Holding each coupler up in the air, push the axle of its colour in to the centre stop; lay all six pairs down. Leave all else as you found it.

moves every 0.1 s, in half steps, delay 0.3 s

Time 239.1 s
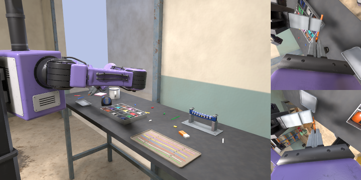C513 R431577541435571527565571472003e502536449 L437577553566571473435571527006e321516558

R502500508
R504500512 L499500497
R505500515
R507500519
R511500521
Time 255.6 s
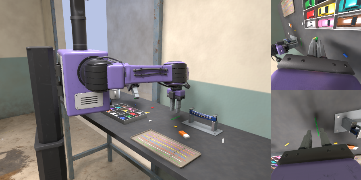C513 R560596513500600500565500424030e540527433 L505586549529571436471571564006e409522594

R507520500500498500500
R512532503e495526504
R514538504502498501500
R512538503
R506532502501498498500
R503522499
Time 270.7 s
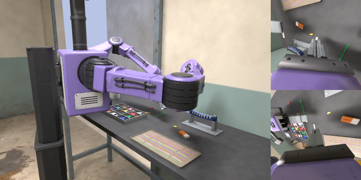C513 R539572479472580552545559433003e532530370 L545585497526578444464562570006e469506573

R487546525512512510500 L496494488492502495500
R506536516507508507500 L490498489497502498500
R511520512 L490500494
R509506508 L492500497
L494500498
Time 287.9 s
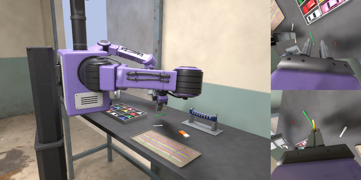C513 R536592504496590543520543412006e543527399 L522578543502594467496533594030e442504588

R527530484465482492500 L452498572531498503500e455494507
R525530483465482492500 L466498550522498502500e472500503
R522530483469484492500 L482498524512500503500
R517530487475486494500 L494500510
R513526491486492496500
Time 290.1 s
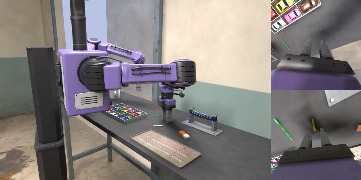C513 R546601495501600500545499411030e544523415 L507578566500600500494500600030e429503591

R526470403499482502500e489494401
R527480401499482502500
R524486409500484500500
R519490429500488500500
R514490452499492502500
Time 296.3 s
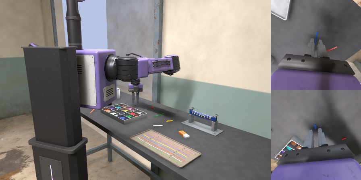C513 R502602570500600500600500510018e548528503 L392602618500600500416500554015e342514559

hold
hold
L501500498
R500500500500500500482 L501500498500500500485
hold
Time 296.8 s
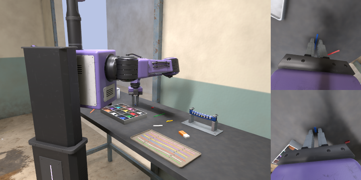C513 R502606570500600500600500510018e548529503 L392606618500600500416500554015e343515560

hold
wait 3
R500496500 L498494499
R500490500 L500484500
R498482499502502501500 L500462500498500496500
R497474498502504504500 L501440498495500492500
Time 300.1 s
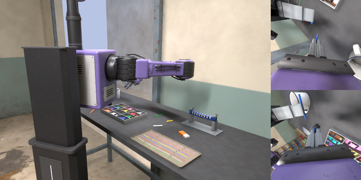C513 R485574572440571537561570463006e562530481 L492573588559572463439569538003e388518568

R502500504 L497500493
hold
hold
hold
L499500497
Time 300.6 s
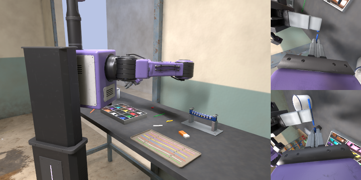C513 R485574574440571537560571463006e561530482 L493573586560571463440571537003e387518568

L497500493
L497500493
L495500492
L496500495
L496500495
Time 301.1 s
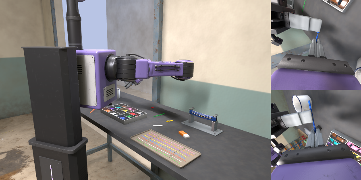C513 R485574574440571537560571463006e561530482 L493573585560571463440571537003e386518568

L495498492
L495500490
L492500486
L490500482
L489500479
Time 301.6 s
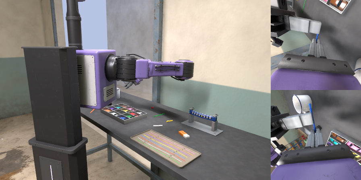C513 R485574574440571537560571463006e561530482 L492573584560571463440571537003e385517568

L488500478
L490500482
L494500484
L502500494
L508500503
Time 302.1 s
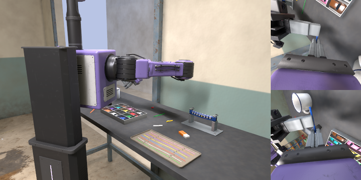C513 R484574573439571536561571464006e561530482 L490573582561571465440571537003e381516568

L508500505
hold
hold
hold
L499500497500500500527
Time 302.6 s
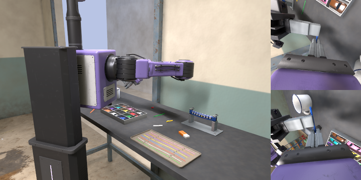C513 R485574574440571537560571463006e561530482 L491573583560571463440571537003e384516568

L499500497
hold
hold
hold
R498500499 L495494504
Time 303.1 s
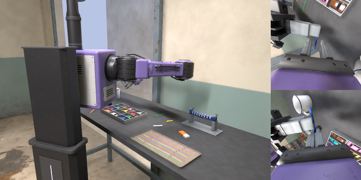C513 R485574574440571537560571463006e561530482 L491573582560571463440571537030e383516568

R498500496 L488488511
R500506493498502496500 L470484521502502504500
R505512489493504493500 L448486526506506506500
R513526487486506484500 L420498530512510510500e455488500
R520538487481510478500 L400510531515514514500e444488498
R529548488478512472500 L384520533519516519500e441486496
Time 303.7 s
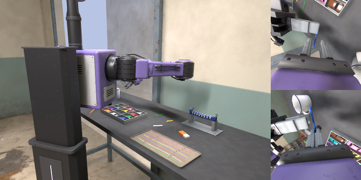C513 R485575573442572537561569462006e561529482 L486571586558572463439569539030e381514568

R535552486475512468500 L375524532520518520500e440482493
R539554487474512467500 L371528532522520521500e435488490
R539554487474514467500 L371528532521520523500
R539554487474514467500e482492536 L371530532521520523500
R539552487474514467500 L373528533521518523500
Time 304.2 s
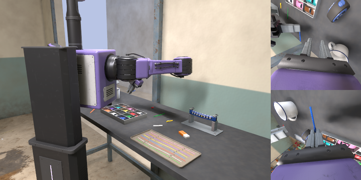C513 R493587570464590525570544444006e560526486 L458576594542585469437552558030e366511567

R538552484472512466500 L373528533522518521500
R537550486474512467500 L372526535521520523500e443496478
R534546488476512471500 L372528535521520523500e443504478
R527542491482510477500 L372528535521520523500e444506476
R519534493488506485500 L372528535522518521500e443506474
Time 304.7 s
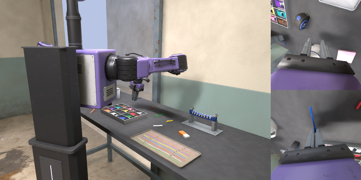C513 R502599567490599508571512431006e554523495 L428582601524595480440530574030e352509563

R510528495494502491500 L374526534522518521500e446510473
R504518498 L388530531519518522500
R501512498 L406532526518516521500
R500508500 L435532520514512516500
R500504500500500500524 L462526511511508509500
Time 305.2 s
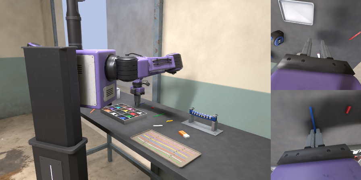C513 R505605565500600500569500427006e551524500 L403588608508599493447510584030e340511557

L485516505
L494506501
hold
hold
hold
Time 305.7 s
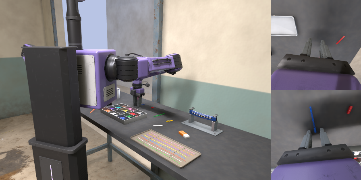C513 R505606565500600500569500427030e551524500 L394593611501600500452500588030e336513555

R500494500 L495500508500504500500
R501486498500502500500 L488500519500508500500
R510470495500504500500 L479500537499516502500
R521458489500510500500 L471500550499522502500
R543450480500516500500 L464500565502528501500
R563450471500522500500 L460500571502530501500
R580460463500526500500e539488435 L461502570502532501500
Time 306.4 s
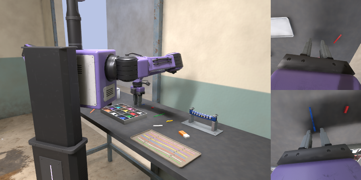C513 R507600564500600500566500425030e552522498 L390593618500600499462501592030e338513556

R586476462500526500500 L464502565502528501500e526524519
R576496465497524501500 L472508551503522499500e521524516
R559508474497518501500 L479514537502516501500
R533510485 L490514520
R516510494 L495514508
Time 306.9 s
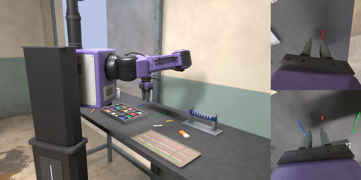C513 R525594556500600500550501414030e560519484 L382594632500600500483500598030e344517560

R504508498 L499510502
R501506498
hold
hold
hold
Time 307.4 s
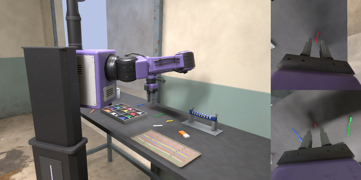C513 R528596555500600500548500412030e561520481 L381596634499600500485500599030e346519561

R500510500500502500488 L502510501501500498485
R502520501500504500500 L502520504
R502534501501506498500 L503534507
R502540504501508498500 L503540507498500499500
R501538503 L502538504
R502530501 L501530503
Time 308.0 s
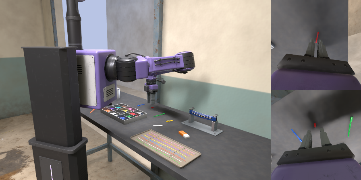C513 R528599555500600500546500411021e561521482 L381599635500600500485500599015e347520562

R500518500 L502520501
R500510500 L500512500
R500506500
hold
hold
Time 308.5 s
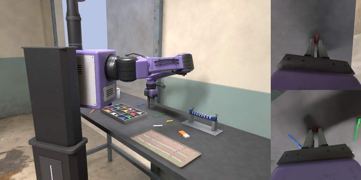C513 R528606556501600500544500410018e561523483 L381606636500600500485501599015e349523563

hold
R498498499500500500482 L500500500500500500485
hold
hold
hold
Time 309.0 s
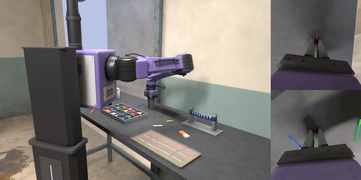C513 R528606556501600500544500410018e561523484 L381606636500600500485500599004e349523563

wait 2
R500498500 L501494498
R500494500 L501486498
R500486500 L501464498498498499500
R497480501502500501500 L501442498495496497500
R491474504504498505500 L501416498492492495500e493478496
R481474507507496507500 L503400495485488493500
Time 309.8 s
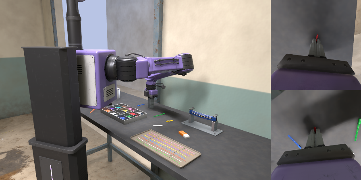C513 R528605556501600500544500410006e561523483 L381605635500600500485500599003e349522563

R469472511512494510500 L516400489484486492500
R461472513517492511500 L536412480482484491500
R457472515518490513500 L566438471482484491500
R457474515518490513500 L588462461482486491500
R456474517518490513500 L606482456480486490500
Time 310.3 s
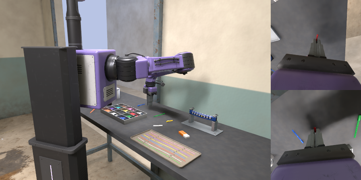C513 R523599558495600507547509412006e561521481 L384583634506599490476511596003e349515562

R456472517518492513500e505508489 L615490452480484490500e537496512
R456472517518492513500 L618494452480484490500e539504513
R457472515518490513500 L619496450482484491500
R455472514518490513500 L619494450483486489500
R455472514518490513500 L619494450483484489500
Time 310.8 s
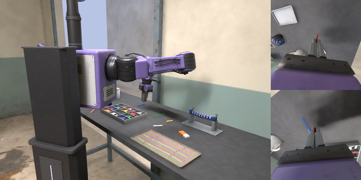C513 R514593561485597519551524417006e562522479 L405578625515597479467525591003e357513565

R455472514518492513500 L618494452483484489500
R454472516519490515500 L616494451482484491500
R456472517519490515500 L618494452482484491500e551512509
R455472514518490513500 L618492452481484488500
R455470514518492513500 L618492452481484488500
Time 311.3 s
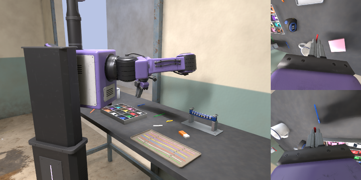C513 R503587564473591530553540426006e563522478 L432577614525591468458540582003e368512567

R455472514518492513500 L618494452483484489500
R455472514519490515500e500512500 L618494452483484489500
R455470514518490513500e502516501 L620492453483484489500
R458470514518490513500e501516503 L620492453483484489500
R460470515518492513500e498508506 L619492454483484489500
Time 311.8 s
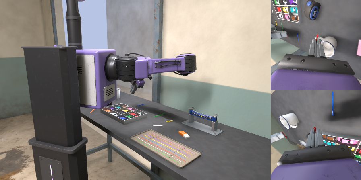C513 R493581568462583540554556437006e563523478 L459575602536584459452554569003e381515568

R467476515516492512500 L613494453485486490500
R476482516514494509500 L602494455485486490500
R489490517 L578496459488488493500
R499496516503498502500 L550500465492492495500
R506500513 L520500475
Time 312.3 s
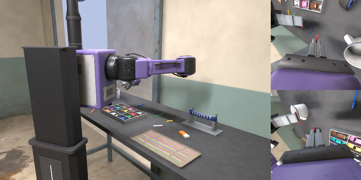C513 R484574572450572548551569450006e562525479 L489573590547574452449567554003e397519566

R505500510 L503500483
L495500492
R502500504 L496500495500498500500
L497500498
hold
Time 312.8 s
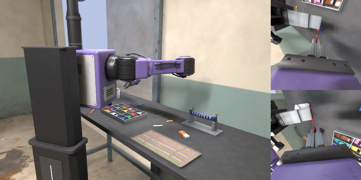C513 R484573575449571549551571451006e562526481 L495573585551571451449570550003e398519566

hold
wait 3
L498500499
L497500498
L495498497
L494498494
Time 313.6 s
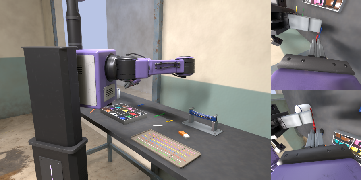C513 R485574575449571549551571451006e562526481 L494573584551571452449570549003e397518566

L494498494
L494500494e486506503
L491500492e483504504
L489500488
L485500486
